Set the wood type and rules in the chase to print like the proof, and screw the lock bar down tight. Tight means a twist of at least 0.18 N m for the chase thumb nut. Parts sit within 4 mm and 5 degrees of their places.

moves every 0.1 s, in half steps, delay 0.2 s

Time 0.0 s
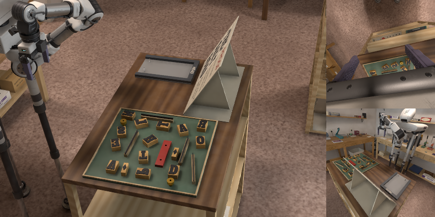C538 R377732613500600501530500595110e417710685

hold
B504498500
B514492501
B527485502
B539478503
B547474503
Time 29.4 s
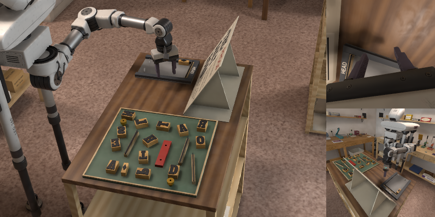C538 R488793684501600501406501465062e408739724

R436500367496446502500
R434502368498446501500
R436502367498446501500
R436502367498446501500e562490458
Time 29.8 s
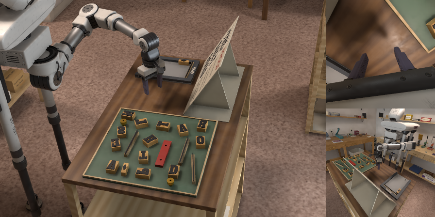C538 R474792656501600500428501431062e411733721

R434500368498446501500e572500448
R434500368496446502500e582510436
R436502367498446501500e584498422
R436502367498448501500e589506409
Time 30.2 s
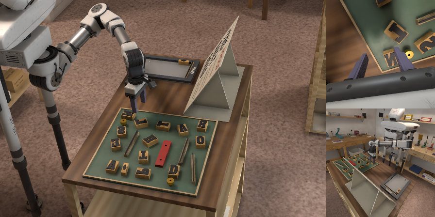C538 R461793628500600501460501408062e423729712

R436502373498448501500e580500400
R442502384498452501500e570502398
R453504405498460501500e555510410
R464504428498470501500e538506428
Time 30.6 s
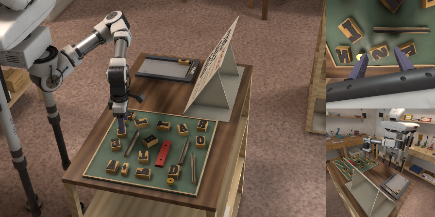C538 R447793600500600501498501400062e442729692

R479502459498482501500e518498455
R490500480498492501500e506496481
Re502500495
R501500497
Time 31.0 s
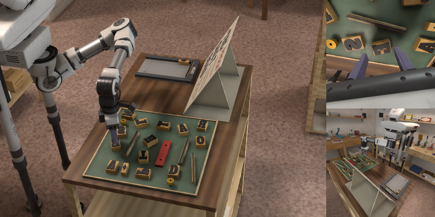C538 R441794587500600500517500401062e450729676

hold
hold
R501506502
R501512502
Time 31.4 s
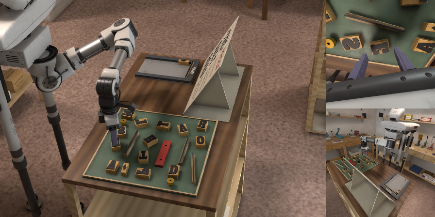C538 R441794586500600500517500401062e450729676

R499518503
R498522501501500497500
R501526502
R501526502
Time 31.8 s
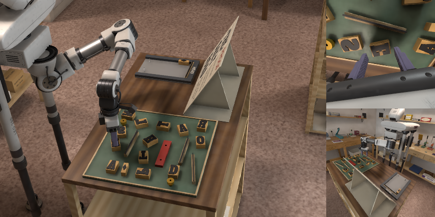C538 R441797587500600500517500401062e451730676

R500520500
R500514500
hold
hold
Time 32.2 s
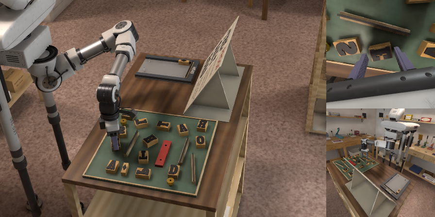C538 R441801587501600500517500401062e451732675

R500500500500500500478
hold
hold
hold
hold
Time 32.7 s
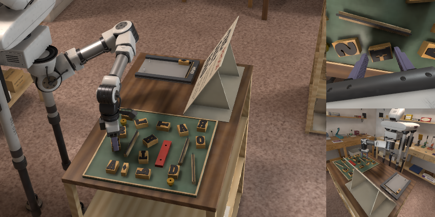C538 R441802587501600500517500401058e452732675

hold
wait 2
R500490500
R500478500
R501466502500502500500
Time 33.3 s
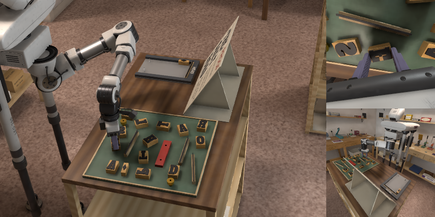C538 R441802587501600500517500401049e452732675

R504460507500504500500
R511458521500510500500
R521464543500518500500
R536476572500530500500e471524575
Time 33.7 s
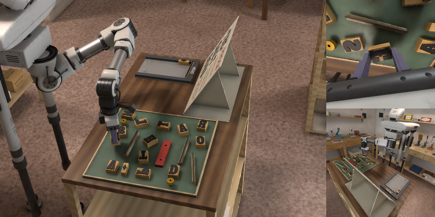C538 R441795587501600500516500401049e450729677

R548490597500540500500
R560498615500548500500
R565500626502554499500
R565500631502556499500
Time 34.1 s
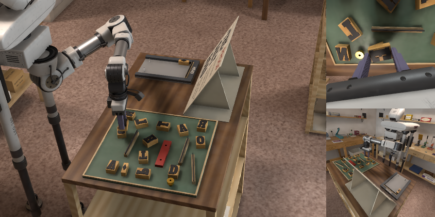C538 R450790605501600499490499400049e444733692

R565500631502556499500
R567500630502556499500e429524564
R567500630504558498500e430502553
R566498632504558498500
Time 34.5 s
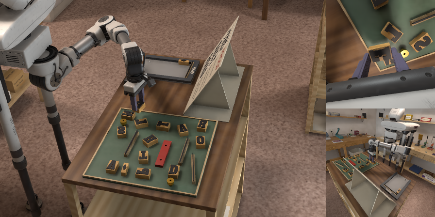C538 R464790632500600498451499413049e428744712

R566498632502556499500e446496531
R567500630502556499500e455488522
R567500630502556499500e470496515
R568500631502556499500e485512510
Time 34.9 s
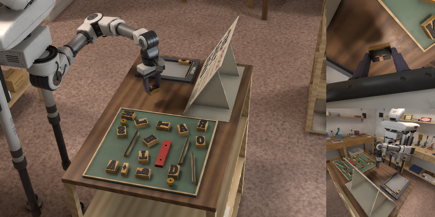C538 R477790661500600499420499441049e415745722

R568502631502556499500
R569506629504558498500
R568508627504558498500
R566512623502554499500
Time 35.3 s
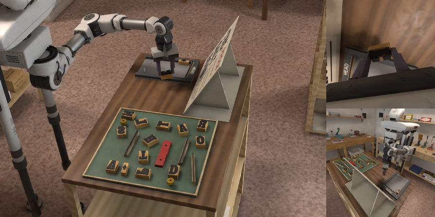C538 R491790689499600499402499478049e410746725

R563514616501550497500
R552516595503542496500
R539514570504532498500
R524510539504518498500
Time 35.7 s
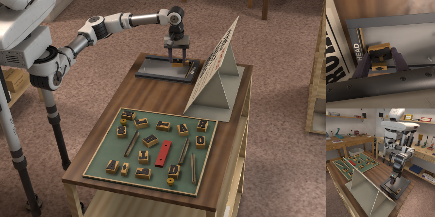C538 R504793715499600499401500517049e415748723

R513508518502508499500
hold
R504500500500502500500
hold
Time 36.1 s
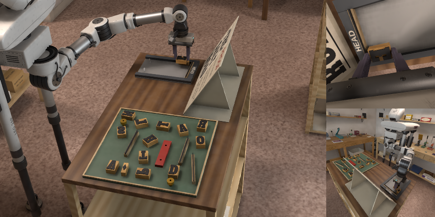C538 R508795723500600500404500528049e419749720

hold
R499504498
R500508500
R500516500
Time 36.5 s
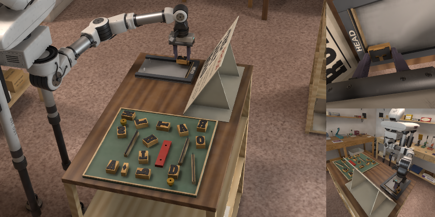C538 R509795723500600500404500529049e420749720

R502520499
R500522500
R500520500
R501516502
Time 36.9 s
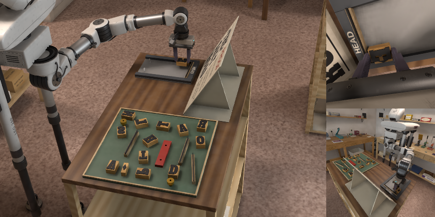C538 R509799723500600500404500529049e419751720

R501514502
R501510502
R501506502
R501502502
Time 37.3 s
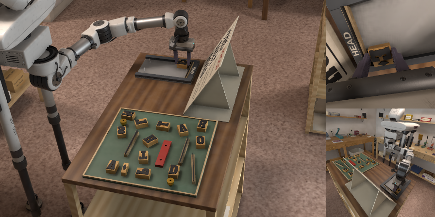C538 R509802723500600500404500529049e419753720

R501502502
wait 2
R500500500500500500510
R500500500500500500505
hold
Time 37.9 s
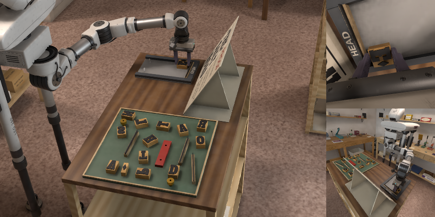C538 R509803723500600500404500529049e419753720

hold
hold
hold
hold
hold
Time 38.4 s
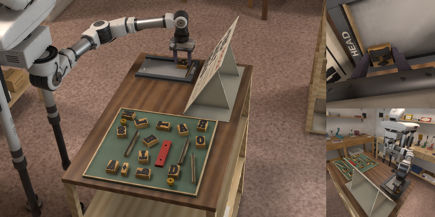C538 R509803723500600500404500529054e419753720

R500492500
R499482498
R497468490500498500500
R495462480500496500508
R487462457500490500500
R480470429500484500500
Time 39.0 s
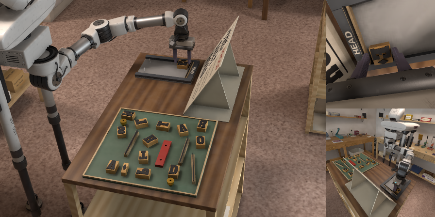C538 R509799723500600500404500529054e419751720

R475482401500480500500
R468492382500478500500
R464498370498474501500
R464500366498472501500e511506495
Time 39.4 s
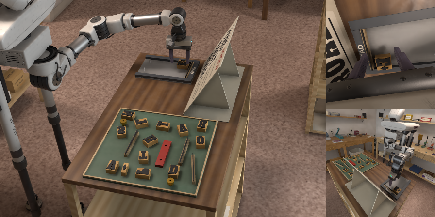C538 R505793708500600500402500518062e417748721

R465502363498472501500e522500487
R464502361498474501500e527496482
R462502362498474501500e535494476
R463500364498472501500
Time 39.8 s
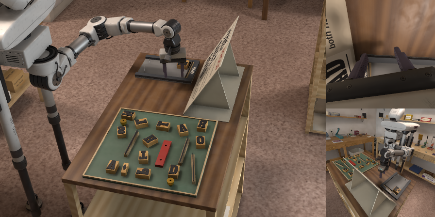C538 R498792680501600500400501499062e418748721

R465500363498472501500
R465502363498474501500
R463502364498474501500
R463500364498472501500
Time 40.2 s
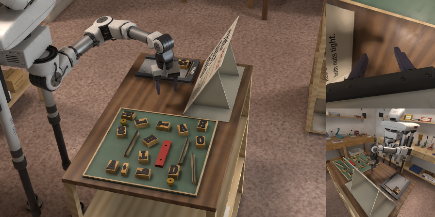C538 R490792651501600500402501478062e427745714

R463500364498472501500
R463502364498474501500
R466502369498474501500e559494412
R469502379498476501500e551494414
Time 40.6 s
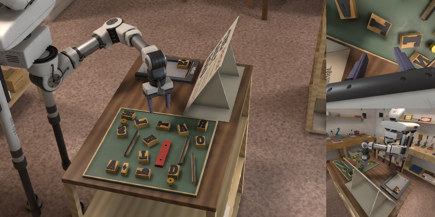C538 R482793622500600500409500459062e440741700

R473502402498480501500e538494425
R479502428500484500500
R487502457
R495502480497496499500
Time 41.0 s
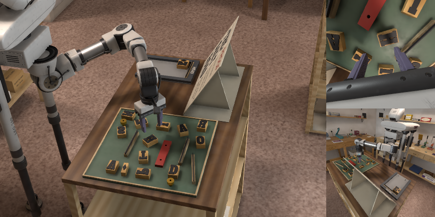C538 R476793598500600500416500445062e451739682

R499502494
hold
hold
R500504500
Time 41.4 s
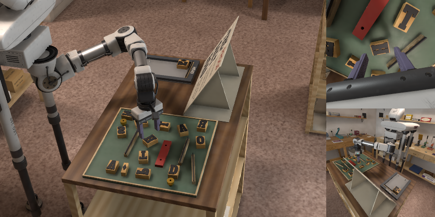C538 R474794590500600500420500440062e453739678

R501510502
R501518502500502500500
R501524502
R501526502502502499500
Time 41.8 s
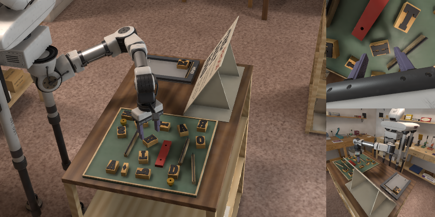C538 R474795590500600500420500440062e453739678

R501526502
R500520500
R500514500
hold
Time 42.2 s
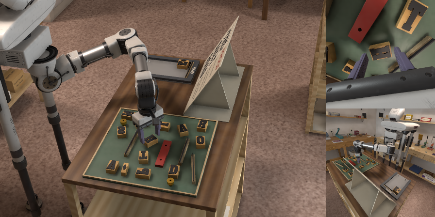C538 R474801590500600500419500441062e453742678

R500502500
R500500500500500500478
hold
hold
hold
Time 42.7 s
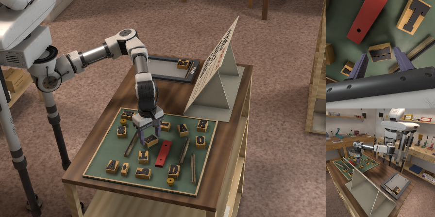C538 R474802590500600500419501441062e453743678

hold
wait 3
R500490500
R500480500
R501466502
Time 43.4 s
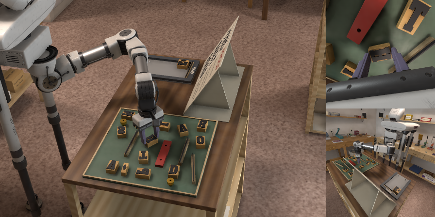C538 R474802590500600500419501441049e453743678

R501458506500502500500
R504458522500506500500
R513462543500510500500
R521476572501514502500
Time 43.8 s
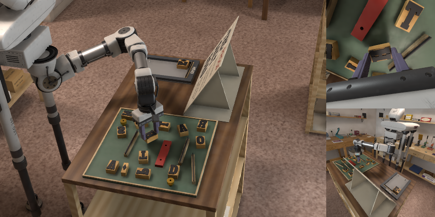C538 R474795591500600500419501442049e452739678

R526490597500520500500
R530498617500524500500
R533498629500526500500
R535498632500528500500
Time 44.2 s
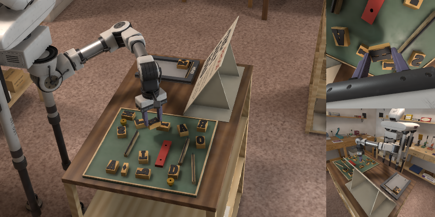C538 R478790605500600500413500451049e447739689

R536500634503528501500
R536502634503528501500
R535500632502528499500
R535500632502528499500
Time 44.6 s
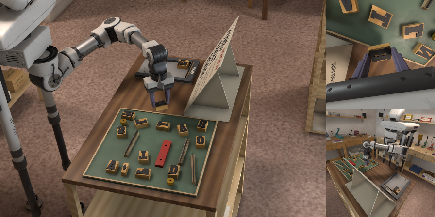C538 R485790633500600500405500470049e434743707

R537500631502530499500
R535500632502530499500
R535502632502528499500
R535504632502528499500
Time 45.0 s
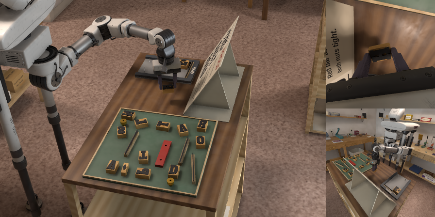C538 R493790662500600500400500491049e423746717

R535508632500528500500
R534512626502528499500
R532514618502526499500
R528516596502520499500
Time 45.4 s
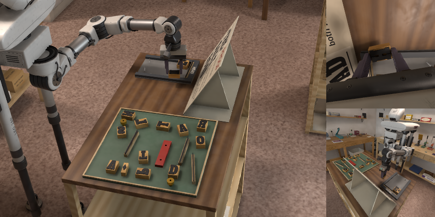C538 R500791691500600499401500512049e417748721

R521514570502516499500
R513510540502510499500
R505506520
R504504507
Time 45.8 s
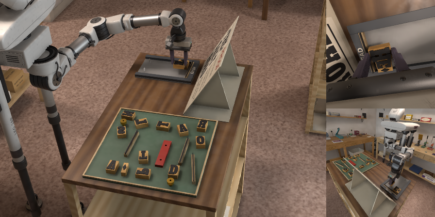C538 R505794712500600500404500527049e417749722

R501502502
hold
hold
R501504497499502498500
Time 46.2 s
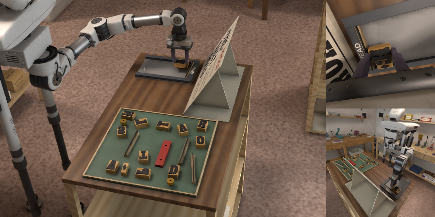C538 R506795715500600500404500529049e418750721

R501508497
R500514500
R500518500
R500520500
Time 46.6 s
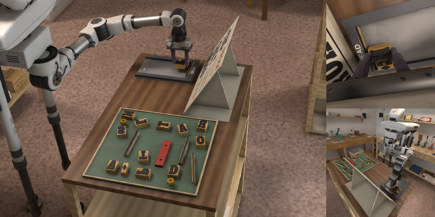C538 R506796714501600500404501530049e417750722

R501520502
R501518502
R501514502
R501510502
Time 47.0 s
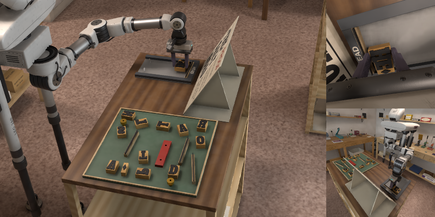C538 R506801714501600500404501530049e417752722

R502506504
R501504502
hold
hold
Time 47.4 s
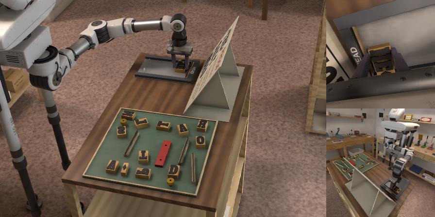C538 R506802715501600500404501530049e417753722

R500502500500500500510
R500502500500500500505
hold
hold
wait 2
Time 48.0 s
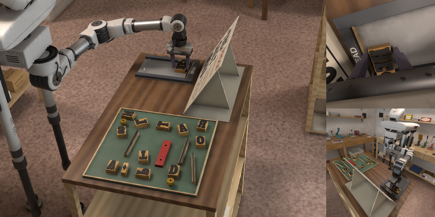C538 R506803715500600500404500530059e417754722

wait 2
R500490500
R499480498
R497468490500502500500e504494498
R494464479500506500508e504488498
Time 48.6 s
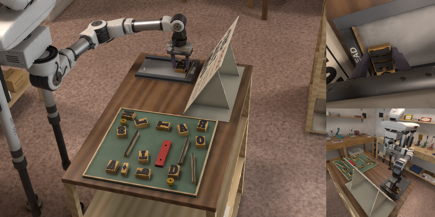C538 R506802715501600500404501530054e417753722

R488464454500512500500e496484500
R479470428500518500500e498490501
R472482400501524502500e502496499
R470494381501530502500e507500496
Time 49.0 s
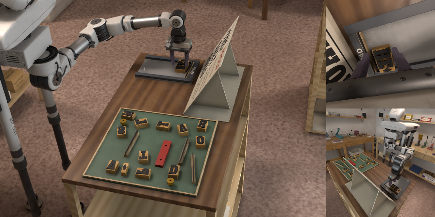C538 R505795710501600500406501534054e417751722

R467500371500532500500e512498492
R465500368498532501500e516482487
R464500366498532501500e522472482
R465500363498534501500e534474474
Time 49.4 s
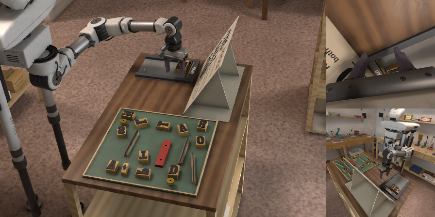C538 R499792686501600500415500553062e418750721

R463502364498534501500
R466502365500534500500
R466500365500534500500
R464500366498534501500
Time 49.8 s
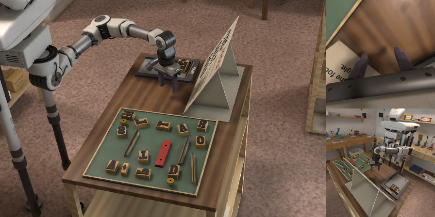C538 R492792661500600500428500570062e424745716

R464500366498532501500
R464500366500532500500
R464500366500534500500
R464500366498534501500
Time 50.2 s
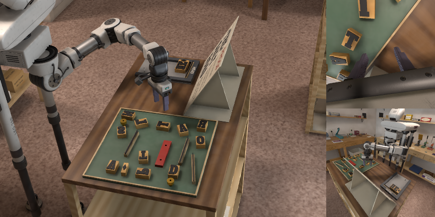C538 R484792628500600500450500587062e437744704

R465500368498532501500
R465502368500532500500
R467502371500532500500
R470502381500530500500
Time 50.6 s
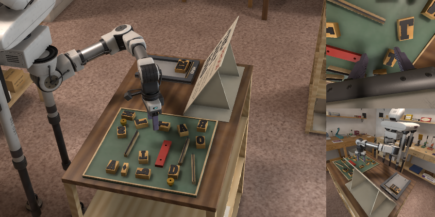C538 R477792603500600500470500596062e450742685

R474502403498524501500
R479502428497518499500
R487502457497510499500
R495502480
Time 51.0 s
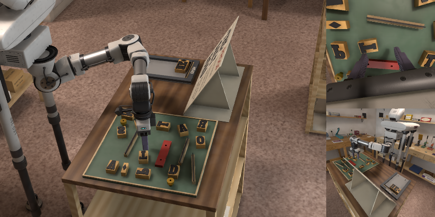C538 R470793574500600501495499600062e458742663

R499502494500502500500
hold
hold
hold
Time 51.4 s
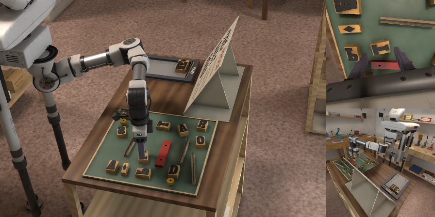C538 R468793568500600500500500600062e459742657

R500504500
R500510500
R501520502
R503524501
R502526499
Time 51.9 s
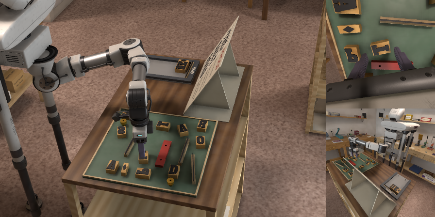C538 R468794568500600500500500600062e459742657

R500526500
R500522500
R500514500
R500506500
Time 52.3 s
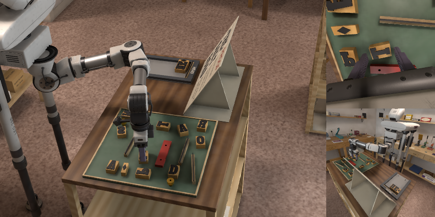C538 R468800568500600500500500600062e459745658

hold
R500500500500498500478
hold
R500500500
